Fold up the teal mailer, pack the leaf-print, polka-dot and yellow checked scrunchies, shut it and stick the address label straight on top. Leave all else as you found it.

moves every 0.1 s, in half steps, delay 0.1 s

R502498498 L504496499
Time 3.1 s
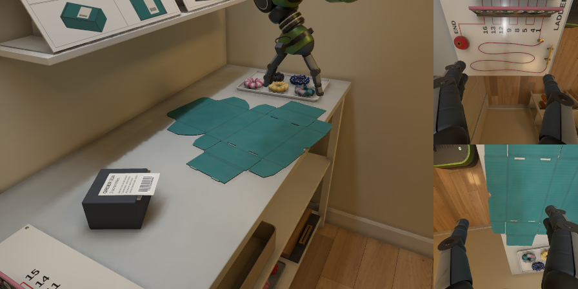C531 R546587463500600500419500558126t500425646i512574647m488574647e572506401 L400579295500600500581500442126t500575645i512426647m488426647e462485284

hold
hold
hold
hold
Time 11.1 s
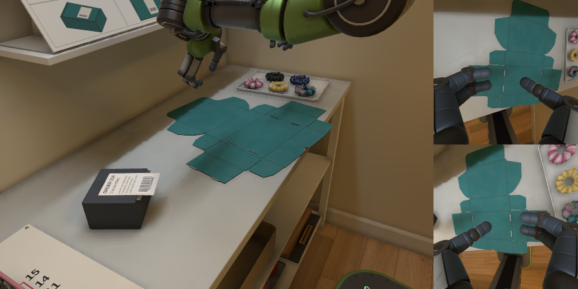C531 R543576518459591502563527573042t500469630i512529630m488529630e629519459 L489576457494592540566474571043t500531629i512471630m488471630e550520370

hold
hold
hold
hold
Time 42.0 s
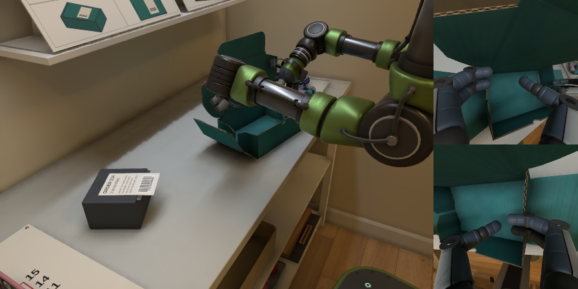C531 R542615490466593487562533571011t500485630i512511628m488515631e635565452 L505597465482571568580471552047t500532633i512469634m488467635e568566364

Ri500510506 L448460424499496476500m500499501
L444480424499496476500
Ri500510506m500502501 L440500423501496474500
Ri500510505 L439520427501496474500
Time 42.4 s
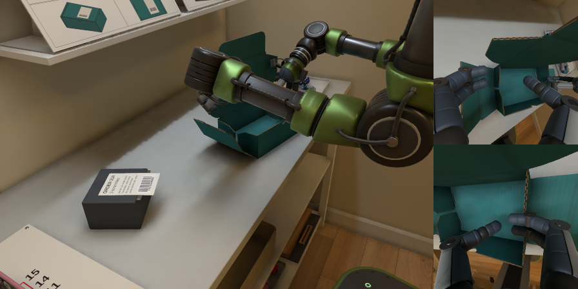C531 R542614490466593487562533571012t500485630i512512630m488515631e635565452 L497590453489573568575462554056t500537635i512464636m488464636e565566364

Ri500510505 L441536432501496474500
Ri500510505m500501501 L444550436501496474500
L445560440499496474500
Rm500501500 L447568446499496476500
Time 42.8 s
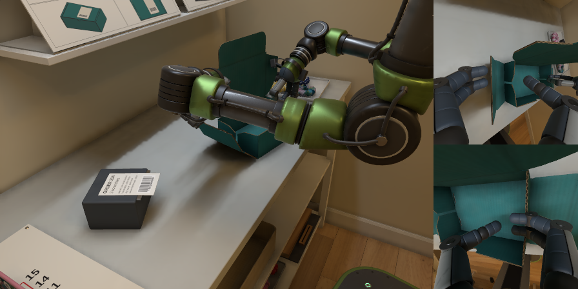C531 R542614490466593488562532571013t500485630i512514630m488516631e635565452 L489594442498573568568451554056t500537635i512464636m488464636e559565365

L450572451499496476500
Rm500501500 L454574453501496478500
L457570458501496478500
L472552470
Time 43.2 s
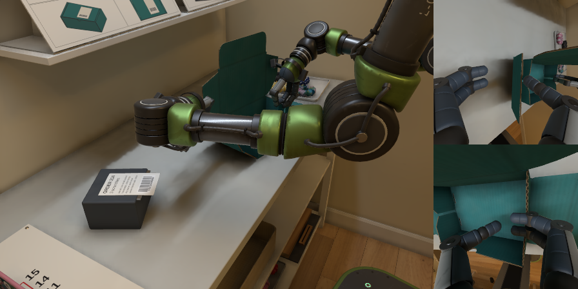C531 R542614490466593488562532571013t500485630i512515631m488515630e635565452 L481604434506572569560442556056t500537635i512464636m488464636e550563366

Ri500507505 L484530484
hold
hold
L500500500498500500500
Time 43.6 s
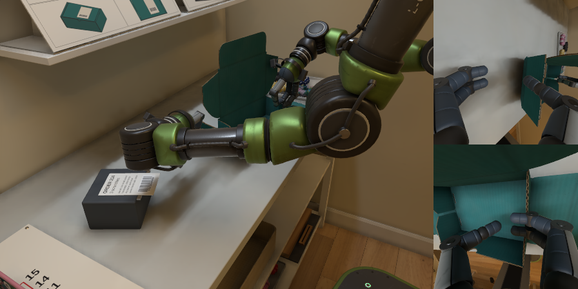C531 R542614490466593488563532571013t500485630i512515631m488515630e635565452 L477611431510571569555438556056t500537635i512464636m488464636e544562366

Ri500507504
Rm500501502
L503502504
L519514521502500498500
Ri500506504 L537522539505498495500
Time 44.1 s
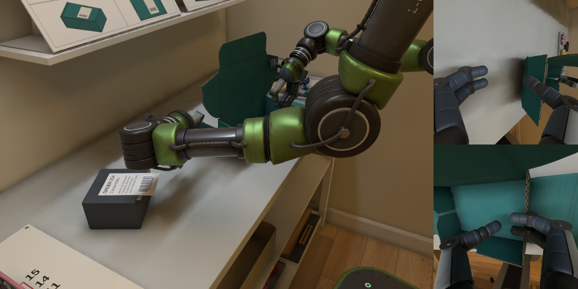C531 R542614490466593488562532571013t500485630i512515631m488514631e635565452 L477611430510572569555438556056t500537635i512464636m488464636e544562366

L551510553509496495500
Rm500503501 L557486558510494497500
L561466561510494499500
L561454561510494501500
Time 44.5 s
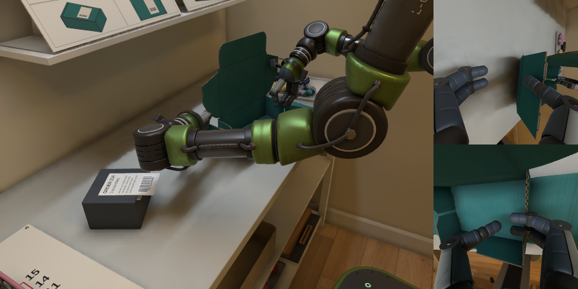C531 R542614490466593488563532571012t500485630i512514631m488513631e635565452 L483613437511570571553436555056t500537635i512464636m488464636e548563366

L564458565510494503500
L568468568507492507500
L569480570507490509500
Rm500503502 L571490570506488513500
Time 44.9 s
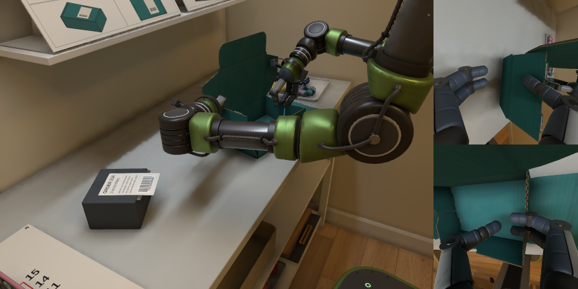C531 R542614490466593488562532571012t500485630i512514631m488514630e635565452 L492606446507566574552434554056t500537635i512464636m488464636e558565365

Ri500507503 L567504570506486519500
L564516565501484524500
L548528551492486529500
L531536536481488534500t500496495i500504495m500504494
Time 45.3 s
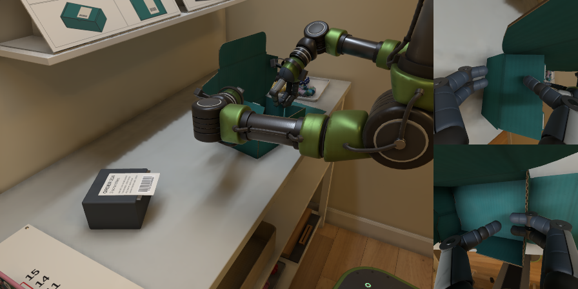C531 R542614490466593488562532571013t500485630i512514631m488514631e635565452 L502606457497565576554437556056t500537635i512464636m488464636e568566362

L517540524475492535500t500495495i500505495m500505494
Ri500506503 L508540517471496534500m500505495
L502538512472498531500t500495498i500504498m500505498
L499534510472500527500t500495499i500504499m500505500
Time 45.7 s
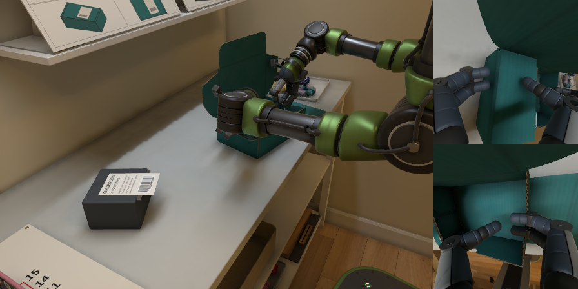C531 R542614490466593488562532571013t500485630i512515631m488514631e635565452 L506611462481570568560454565048t500533630i512469631m488469631e573566360

L497532508474500525500t500495500i500505500m500505500
L495528507477502523500t500499500i500505500m500500501
Ri500505504 L495526505479502519500t500501500i500505500m500499500
L494524503483500518500i500505500
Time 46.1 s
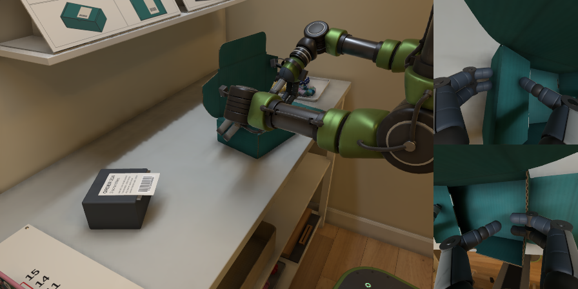C531 R542614490466593488562532571013t500485630i512515631m488514631e635565452 L506616463471576558566472570039t500529629i512473631m488472631e573566360

L494522501484500514500i500505500
L492520499486498514500i500505500
Ri500506503 L492520497488498511500i500505500
L492520497491498507500t500498500i500501500m500501500
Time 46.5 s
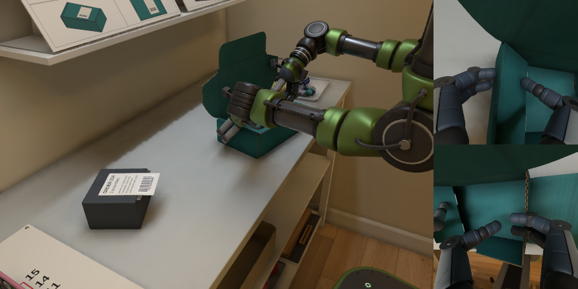C531 R542614490466593488562532571012t500485630i512514631m488514631e635565452 L505620463464578552568483572039t500531629i512479631m488471631e572566360

Rm500503501 L492518497493500505500t500494498i500502499m500504499
L492518497496500503500t500491497i500504498m500507498
L492514497495502505500t500491496i500505497m500507497
L494512497495504505500t500491497i500507498m500507498
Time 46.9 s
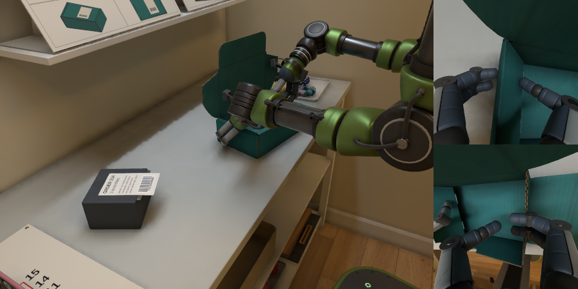C531 R542614490466593488562532571012t500485630i512514631m488515631e635565452 L504622462461578548568489572033t500527628i512481630m488474630e571566361

L495510495493506507500t500492498m500506499
L497506496493508507500i500505499
Lt500493498i500505500m500504500
L498504498496506503500t500493498m500503500
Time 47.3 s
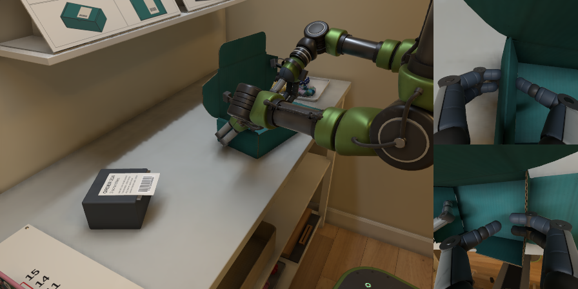C531 R542614490466593488562532571013t500485630i512514630m488515631e635565452 L503624462460578547570493571021t500522627i512486628m488481628e571566361

Ri500507504 Li500505500m500503500
Rm500502502 Lt500492497i500506499m500503500
hold
Lt500492497m500502500
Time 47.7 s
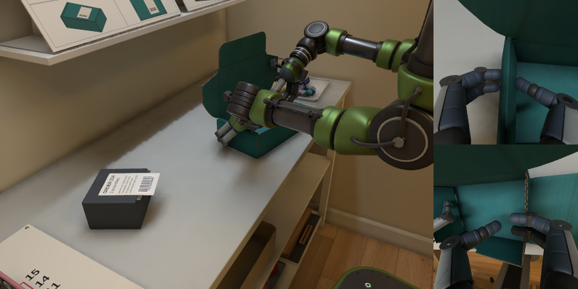C531 R542614490466593488562532571013t500485630i512514631m488515631e635565452 L503624462459579547572496570018t500521627i512487629m488485628e571566361

Li500506499
Rm500502501 Lt500492497
hold
hold
Rm500501501 L498502498505506495500t500487493i500510496m500505497
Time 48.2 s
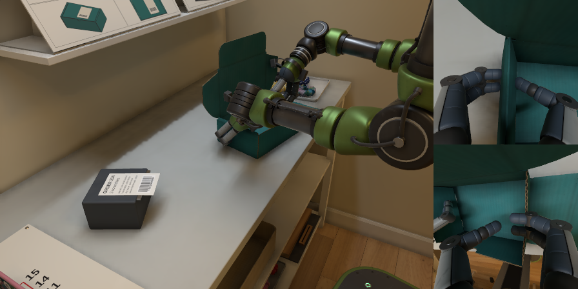C531 R542614490466593488562532571013t500485630i512514631m488515631e635565452 L503624461459579547572496570017t500521628i512487629m488486628e571566361

L498500498509510491500t500482489i500514493m500508495
L496498497514516486500m500508495
L498496498516518486500t500482489i500515494m500509496
Ri500507504 L498494498516516486500m500508497
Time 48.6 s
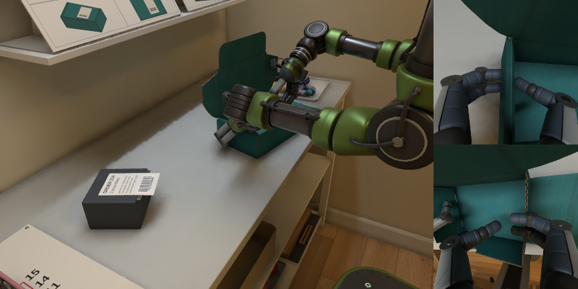C531 R542614490466593488562532571012t500485630i512514631m488514631e635565452 L503624461463578550574491567015t500519628i512488628m488487627e570566362

L498492498514514488500t500482488
Lt500482489i500513496m500506498
Lt500481487i500513495
Lt500483488i500511496m500504498
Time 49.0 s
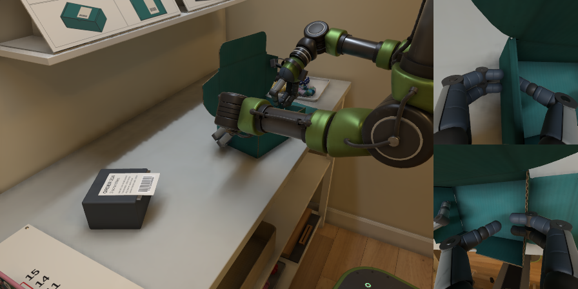C531 R542614490466593488562532571012t500485630i512514631m488514631e635565452 L503623461472577558578483561015t500520629i512489628m488488627e568566363

Lt500485490i500509498m500502500
hold
Lt500483488i500510497m500504499
Rm500502501 Lt500481487i500512496m500505498
Lt500480485i500513494m500507497
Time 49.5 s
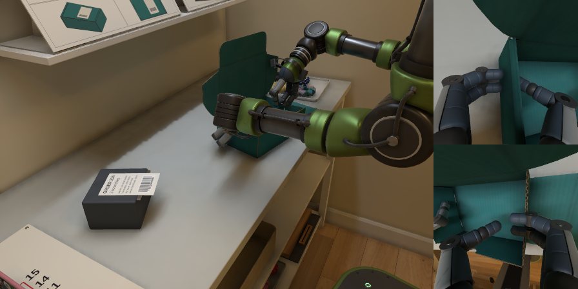C531 R542614490466593488562532571012t500485630i512514631m488514631e635565452 L503623461473576559578482560015t500520629i512488629m488488627e568566363

hold
Lt500479485i500514495m500508497
hold
hold
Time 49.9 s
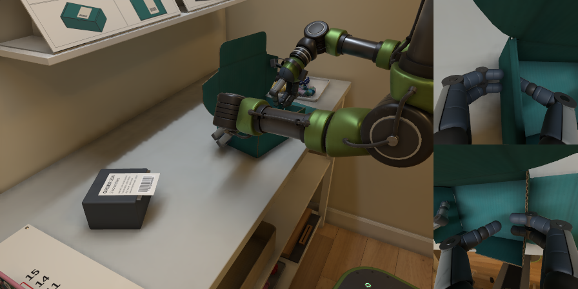C531 R542614490466593488562532571012t500485630i512514631m488514631e635565452 L502623461473576558578482560014t500519629i512489629m488488627e568566364

L502498500498500500500
L502500500498498502500
Ri500508504 L502500498496496503500t500483488i500512497m500505499
L500500498495494505500t500485490i500510498m500503500
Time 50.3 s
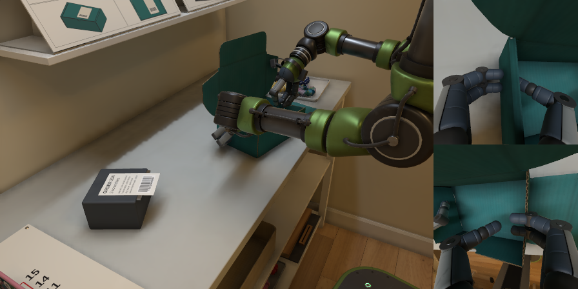C531 R542614490466593488562532571012t500485630i512514631m488515631e635565452 L502623461471577557577483561014t500519629i512488629m488488627e568566363

L500500498493494505500
L500500500493492505500t500484488i500511496m500504498
L500500498493492505500t500482487i500512495m500506497
L500502498493494505500t500481486i500514494m500508496
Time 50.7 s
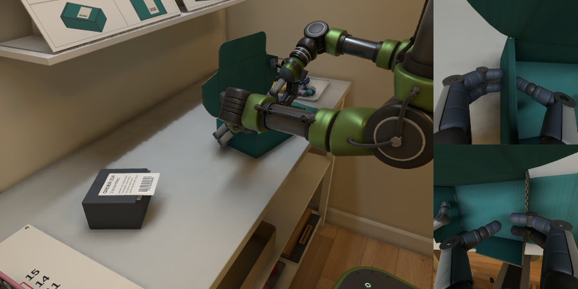C531 R542614491466593488562532571013t500485630i512515631m488515631e635565452 L502623461466578553575488565013t500519629i512488630m488488628e569566362

Ri500507505 L500500498496496503500t500481485i500514493
Lt500480485i500515493m500509495
hold
hold
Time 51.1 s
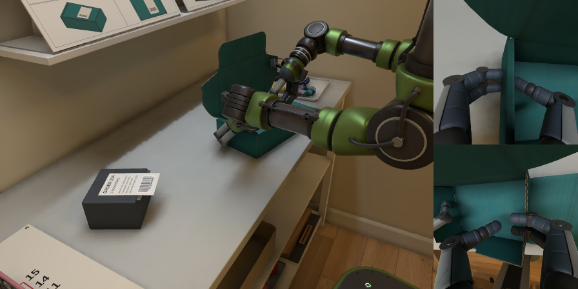C531 R542614491466593488562532571013t500485630i512514631m488515631e635565452 L502623461463578550574492567012t500517628i512489630m488488628e570566362

hold
L500500498500500500500
L500500498498498502500
L500502498497498504500
Ri500508504 L500500498496496503500
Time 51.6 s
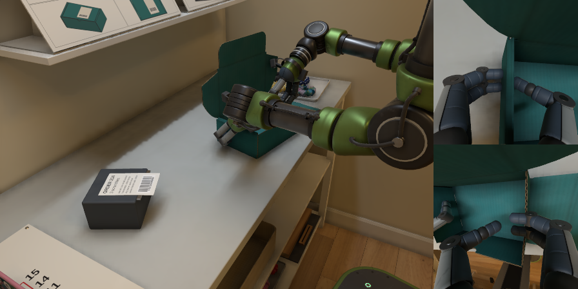C531 R542614491466593488562532571013t500485630i512514631m488515631e635565452 L502624461462578549573493568011t500517628i512489630m488489628e570566362

L502502498496496503500
L500502498496496503500
Rm500501501 L500502498496496503500
hold
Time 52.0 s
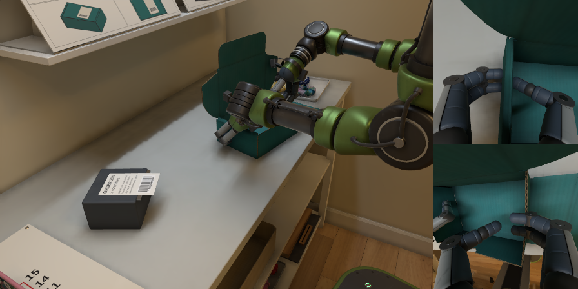C531 R542614491466593488562532571013t500485630i512514631m488515631e635565452 L502624461458578546571497570011t500516627i512489630m488489628e571566361

L500502498498498502500t500482487i500515493
hold
hold
hold
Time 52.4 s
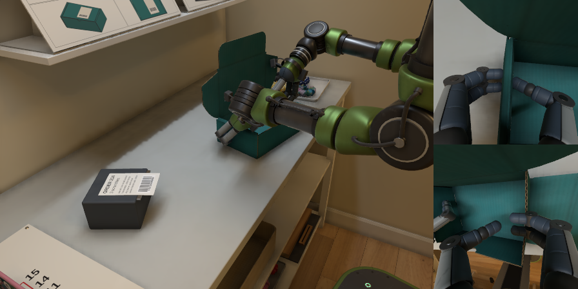C531 R542614491466593488562532571013t500485630i512514631m488515631e635565452 L502624461456578544570499571010t500516627i512489630m488489628e571566361

hold
L500504498502500500500
Ri500508503 L500504498503500504500
L500506498505498507500
L502506498507498509500
Ri500507504 L502508498509498509500
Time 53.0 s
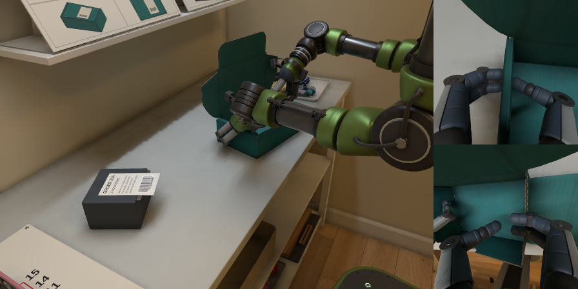C531 R542614491466593488562532571013t500485630i512515631m488515631e635565452 L502624461454577545570500572010t500516627i512489630m488489628e572566360

L502508498509500511500t500484488m500509496
L502508498509500511500
Ri500506504 L502508498507500509500
L502510498507500509500
